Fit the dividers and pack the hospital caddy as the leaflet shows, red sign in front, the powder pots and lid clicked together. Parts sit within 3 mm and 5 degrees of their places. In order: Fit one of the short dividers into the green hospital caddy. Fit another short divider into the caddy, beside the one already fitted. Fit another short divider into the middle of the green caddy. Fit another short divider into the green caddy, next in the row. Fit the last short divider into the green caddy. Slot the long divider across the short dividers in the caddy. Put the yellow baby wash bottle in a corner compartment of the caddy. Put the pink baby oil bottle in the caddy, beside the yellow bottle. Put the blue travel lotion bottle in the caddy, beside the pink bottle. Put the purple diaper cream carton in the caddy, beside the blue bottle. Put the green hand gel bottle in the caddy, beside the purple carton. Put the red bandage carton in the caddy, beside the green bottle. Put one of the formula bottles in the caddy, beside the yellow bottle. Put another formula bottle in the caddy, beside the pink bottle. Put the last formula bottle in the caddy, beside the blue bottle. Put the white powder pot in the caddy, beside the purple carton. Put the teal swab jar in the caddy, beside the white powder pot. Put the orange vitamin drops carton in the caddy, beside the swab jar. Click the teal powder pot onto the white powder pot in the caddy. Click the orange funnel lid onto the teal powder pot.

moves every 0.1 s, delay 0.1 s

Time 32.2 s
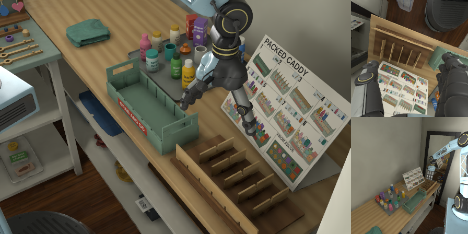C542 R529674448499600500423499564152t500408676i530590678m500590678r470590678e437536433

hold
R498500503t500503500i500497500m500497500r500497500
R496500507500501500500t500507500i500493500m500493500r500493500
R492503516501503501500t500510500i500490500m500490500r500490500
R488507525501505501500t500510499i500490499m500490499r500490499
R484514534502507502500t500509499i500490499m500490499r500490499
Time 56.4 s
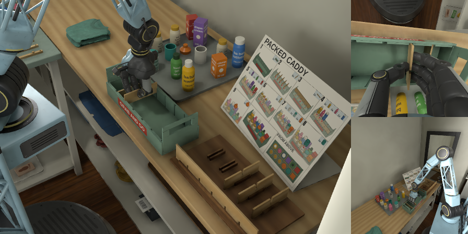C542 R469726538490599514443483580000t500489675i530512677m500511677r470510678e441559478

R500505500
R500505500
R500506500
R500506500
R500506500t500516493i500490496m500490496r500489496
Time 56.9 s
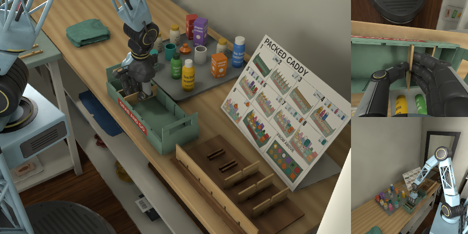C542 R469729538490599514443483580000t500489675i530512677m500511677r470510678e444560479

R500505500t500505498i500497499m500497499r500496499
R500506500t500499500i500501500m500501500r500501500
R500506500
R500505500i500501500m500501500
Rt500500499r500501500
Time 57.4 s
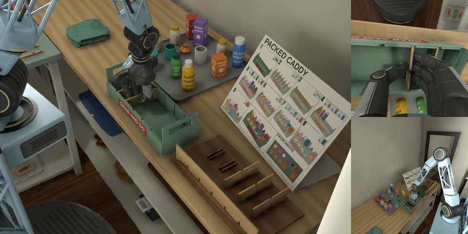C542 R469732538490599514443483580003t500487676i530514678m500513678r470512679e447562481

Rt500497499i500503499m500503499r500503499
Rt500493500i500506500m500506500r500507500
Rt500492500r500506499
Rt500495501i500503501m500503501r500504500
R500498500i500500501r500501500
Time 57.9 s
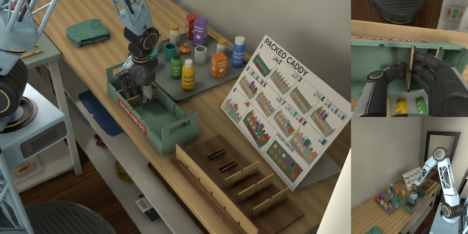C542 R469733538490599514443483580014t500481675i530519678m500518678r470518678e447562481

R500493500i500499500
R502485497t500498500i500501500m500502500r500502500
R507476491
R516471482499500500500t500498500r500502500
R526468472
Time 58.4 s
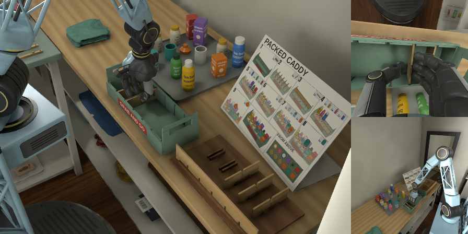C542 R471725535491599514442483580018t500478676i530520678m500520678r470520678e442559477

R533467465499500499500
R536465460499501499500
R537465459
R538466459498501500500
R540472457498500500500
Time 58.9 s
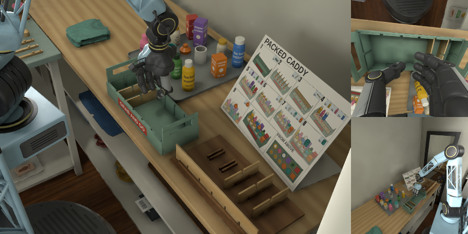C542 R487708517492599513443485581019t500478676i530520678m500520678r470520678e430553466

R542480455498500499500
R543489453498501499500
R544496452498501499500
R544499452
R544501451498500499500
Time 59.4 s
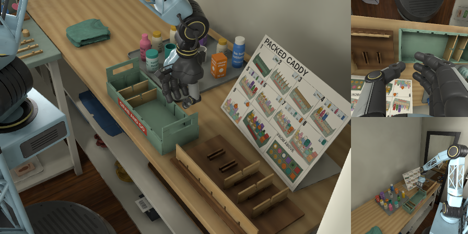C542 R508701494493599511443487581019t500478676i530520678m500520678r470520678e430554458

R544504451498501499500
R543509453497501498500
R542516455
R540524457
R538530458498500499500
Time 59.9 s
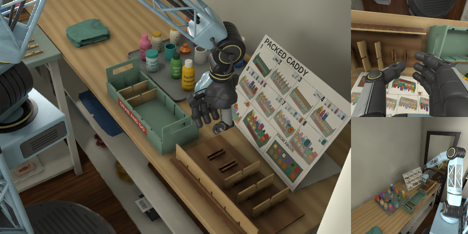C542 R530705470494599508444490582019t500478676i530520678m500520678r470520678e443562447

R537533459498501498500
R534530465
R528526470498500498500
R520520479
R510515489
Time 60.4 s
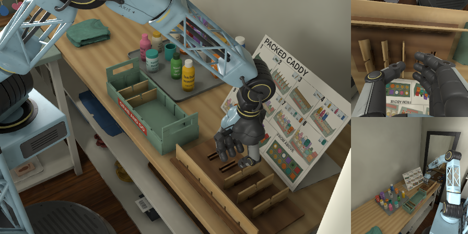C542 R546720451495600506444492583019t500478676i530520678m500520678r470520678e459576437

R504510497
R501505500
hold
hold
R500500500
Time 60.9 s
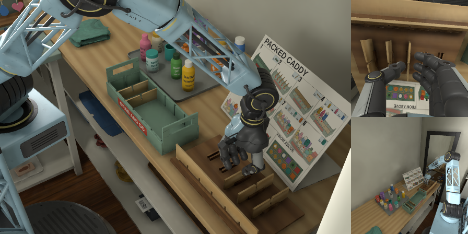C542 R548723449496600506444493583019t500478676i530520678m500520678r470520678e462580436

hold
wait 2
R500503500
R500507500t500502500i500498500m500498500r500498500
R500512501t500505500i500495500m500495500r500495500
R500514501i500495500m500495500
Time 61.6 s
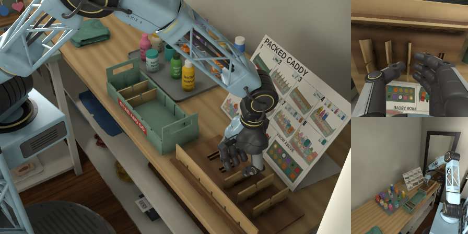C542 R548725449496600506444493583018t500478676i530520678m500520678r470520678e463580436

R500514500t500505500i500494500m500494500r500495500e506508495
R499512500t500505500i500494500m500494500r500495500
R499510500t500505500i500494500m500494500r500495500
R500508501t500505500i500494500m500494500r500495500
R500505500t500502500i500495500m500494500r500495500
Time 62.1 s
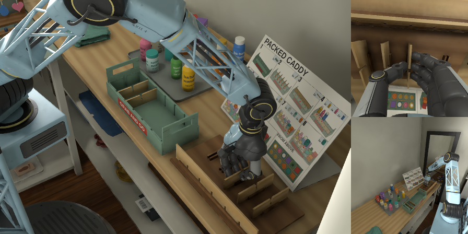C542 R548731449496600506444493583003t500485676i530511679m500511679r470512678e466583435

Rt500501500i500499500m500499500r500499500
Rt500510496i500495497m500495497r500496498
Rt500519491i500491495m500491495r500492496
Rt500525487i500487494m500487494r500488495
R500497500m500487494r500488494
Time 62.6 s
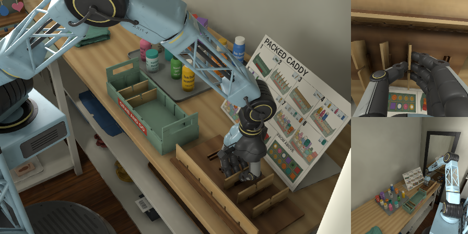C542 R548732449496600506444493583000t500487676i530509678m500510678r470510678e466584435

R499492501m500486494
R496485505500501500500
R489477512i500487494r500488495
R480470521
R472464529500500501500
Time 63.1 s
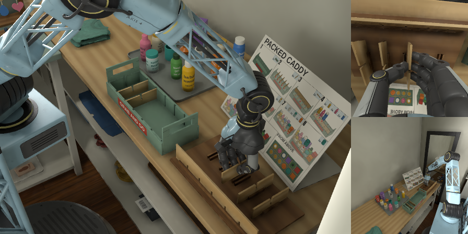C542 R545725452496600506445493583000t500488675i530509678m500510678r470510678e463580436

R467461534
R466459537
R465458538501500502500
R465458538
R464463538
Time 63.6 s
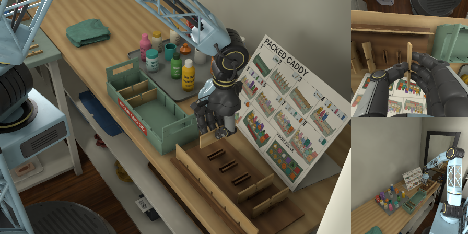C542 R529705470495600506445493583000t500488675i530509678m500510678r470510678e446564447

R461469541500500502500
R458480545
R457491547500500503500
R455500547
R456507547501500502500
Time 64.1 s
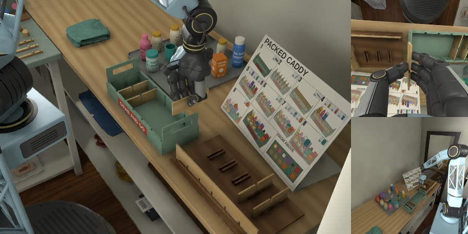C542 R509695492493600505445492583000t500488675i530509678m500510678r470510678e428554459

R457515546501500502500
R459524544
R461531541501500502500
R462533539
R466530536e518507509
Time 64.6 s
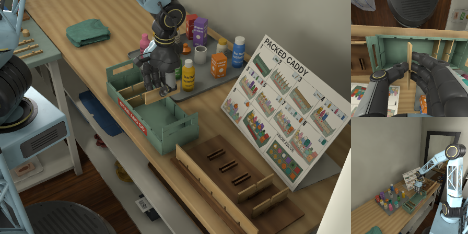C542 R488705514491599505445491583000t500488675i530509678m500510678r470510678e425552468

R471525531501500501500e517507509
R479519521
R489514511
R496510504
R499505501
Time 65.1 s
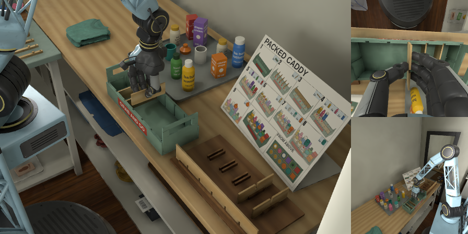C542 R477716525490599506446490583000t500488675i530509678m500510678r470510678e433555473

hold
R500500501
hold
hold
hold
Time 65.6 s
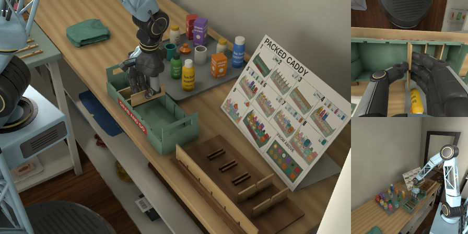C542 R477717526490599506446489583000t500488675i530509678m500510678r470510678e434555473

hold
R501502499501500501500
R501504499502500502500
R502505499
R501506499501500501500
R500506500
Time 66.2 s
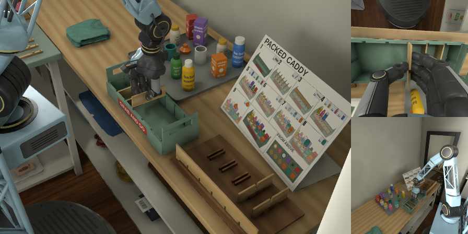C542 R478719525488599508446487583000t500488675i530509678m500510678r470510678e437556471

R500506500
R501504501501500499500
R501503501
R500502500502500498500
R500503499502500497500
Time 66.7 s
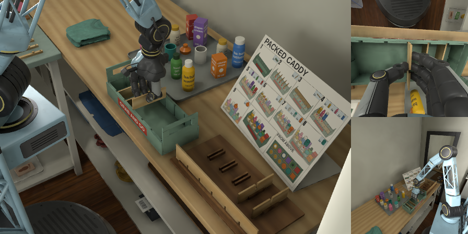C542 R478721526489599509446486583000t500488675i530509678m500510678r470510678e439558471

R499503499502500497500
R498505499
R499506500
R500506500
R500506500
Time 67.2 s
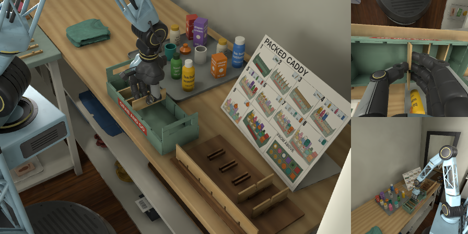C542 R478723526492599511445486582000t500488675i530509678m500510678r470510678e439558471

R500506499
R500506500
R499505500
R499506500
R500506500
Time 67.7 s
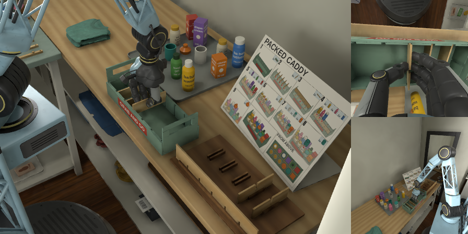C542 R478726525492599511445486583000t500488675i530509678m500510678r470510678e442559472

R500506500
R500506499
R500506499
R499506500t500517492i500490496m500489495r500490496
R499506500t500506498i500496499m500496499r500497499
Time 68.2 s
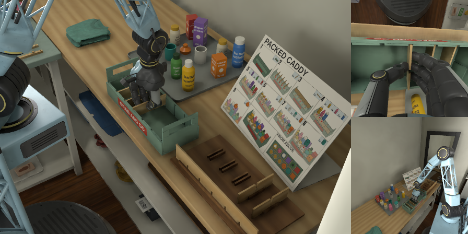C542 R478729525492599511445486583000t500488675i530509678m500510678r470510678e445561473

R499506500t500499500i500501500m500501500r500501500
R500506500
R500505500t500499500r500501500
R500503500i500501500m500501500
Rt500498500i500503500m500503500r500503500
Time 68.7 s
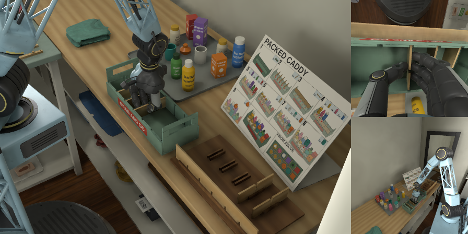C542 R478732525492599511445486583003t500485676i530511678m500511679r470512678e447562474

Rt500494499i500508499m500508499r500506499
Rt500493500i500506500m500506500r500505500
R500500500t500496500i500504500m500504500r500504500
hold
R500497500
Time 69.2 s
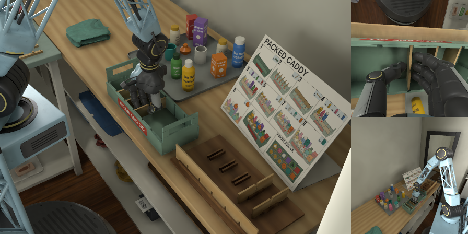C542 R477732525492599511445486583015t500480676i530518678m500518678r470517678e448562474

R500492500
R503484497t500498500i500503500m500503500r500503500
R508477491
R516471482
R525468472499500500500
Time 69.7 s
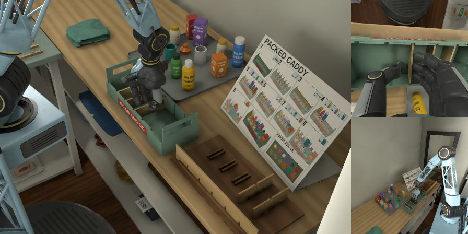C542 R479725523492599511445486583018t500478676i530520678m500520678r470520678e443560471

R532467464
R536466461499500500500
R537466459499500499500
R538467458
R539472457
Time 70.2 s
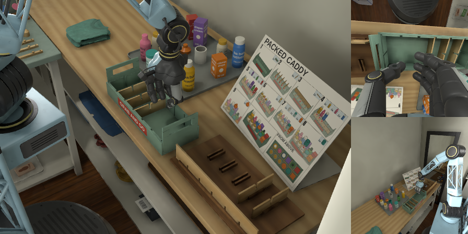C542 R496708505493599510445488583019t500478676i530520678m500521678r470521678e432555461

R542480454499500500500
R543489452498500500500
R544496451498500499500
R544500451
R545501452498500499500
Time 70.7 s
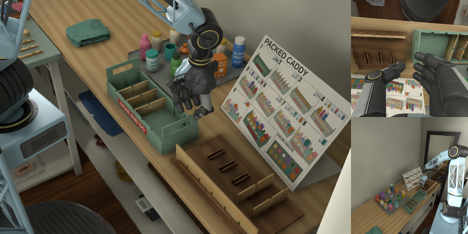C542 R517700481494599509445489583020t500478676i530521678m500521678r470521678e434557452

R544504452
R543509453498500499500
R542517454
R540525456
R538530458499500498500e532531475
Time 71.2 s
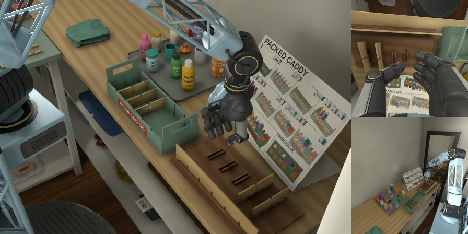C542 R538705457494600508445490583020t500478676i530521678m500521678r470521678e447567441

R537532459498500498500e531532477
R533530463
R528526470
R520521479499500498500
R511515489
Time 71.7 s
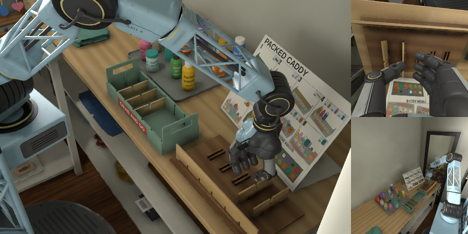C542 R554719438495600507445492583020t500478676i530521678m500521678r470521678e462583429

R504510498
R501504500
hold
hold
hold
hold
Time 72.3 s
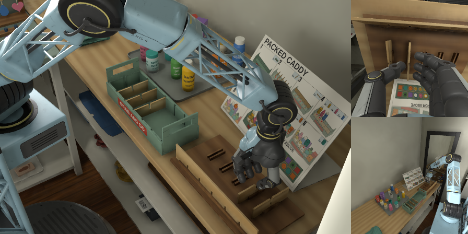C542 R556723436496600506445493583020t500478676i530521678m500521678r470521678e465586428

R500504500
R499507500t500501500i500498500m500498500r500499500
R499512500t500504500i500495500m500494500r500495500
R499513500i500495500
R499514500t500504500i500495500m500494500r500495500
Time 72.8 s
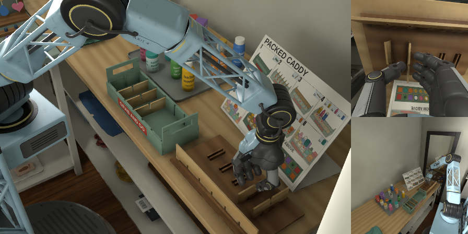C542 R556726437496600506445493583015t500479676i530518678m500518678r470518678e466587428

R500512500t500504500i500495500m500494500r500495500
R499510500t500504500i500495500m500494500r500495500
R500508500t500504500i500495500m500494500r500495500
Rt500504500i500495500m500495500r500495500
R500501500t500499500i500495500m500499499r500495500
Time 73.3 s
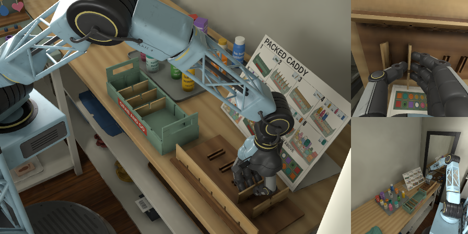C542 R556732436496600506445493583002t500484676i530511678m500510679r470511678e468590427

Rt500504498i500498499m500496498r500498499
Rt500513494i500494497m500492496r500495497
Rt500523489i500490495m500488495r500491495
R500497500t500524488i500489494m500487494r500490495
R499492501i500488494
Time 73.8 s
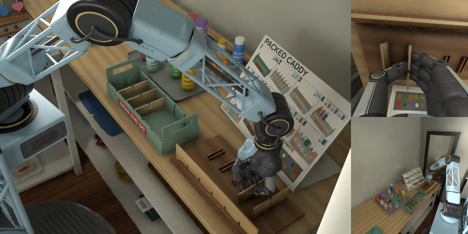C542 R556732436496600506445493583000t500486675i530509678m500509678r470509677e468590427

R495485505t500522489m500486494r500489495
R489478512
R481470521500500501500
R473464529
R468461534
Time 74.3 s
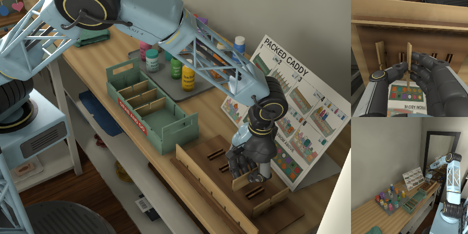C542 R551722442496600506445493583000t500487675i530509677m500509678r470509677e463583430

R465459537500500502500
R465459537
R465459538
R463463539500500502500
R461469542
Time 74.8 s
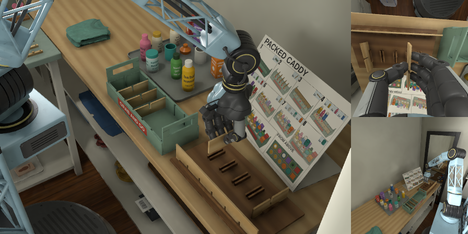C542 R534702461495600505445493583000t500487675i530509677m500509678r470509677e446566442

R459480545
R457491547501500502500
R455500548501500503500
R456507547
R458515546500500502500e492495514
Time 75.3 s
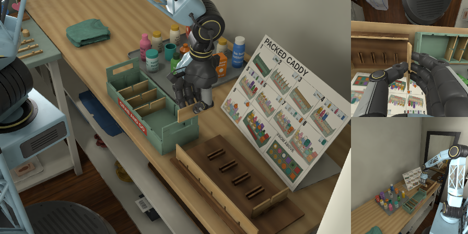C542 R512695484493600505445492583000t500487675i530509677m500509678r470509677e431555455

R459525544500499502500
R462531541
R463533540501500502500
R466529536
R471525530
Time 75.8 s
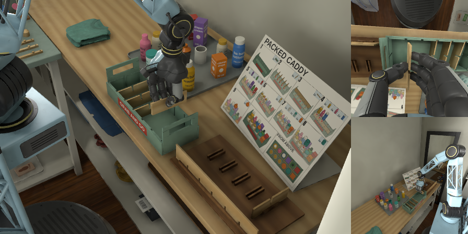C542 R493709505490599505445491583000t500487675i530509677m500509678r470509677e431554462

R480519521
R489514512
R496509505501500501500
R499505501
hold
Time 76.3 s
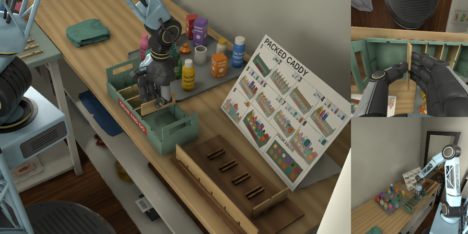C542 R486717513489599505445490583000t500487675i530509677m500509678r470509677e436556466

hold
R500500500
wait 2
R500501500
R499503500502500500500
R499505499502501500500
R499505499502501500500
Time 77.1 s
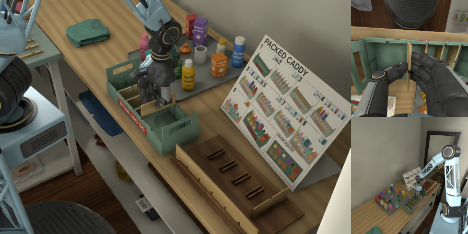C542 R486718513489599506445489583000t500487675i530509677m500509678r470509677e437557465

R500505500
R501506500501500500500
R501505500501500499500
R501504501501500498500
R500502501501500498500
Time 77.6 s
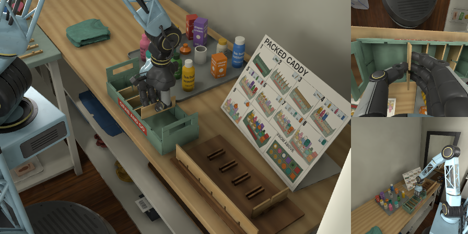C542 R486721513489599509446487583000t500487675i530509677m500509678r470509677e440558464

R499502499502500497500
R499503499
R499504499501500498500
R500506500501500499500
R499506499
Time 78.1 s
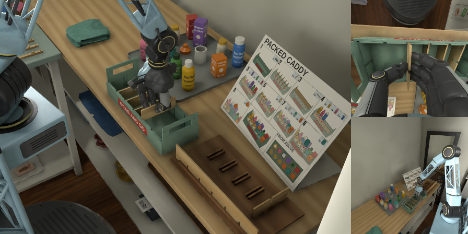C542 R485722513493599511445487583000t500487675i530509677m500509678r470509677e439558464

R499506499
R500506500
R500506500
R500505500
R499506500
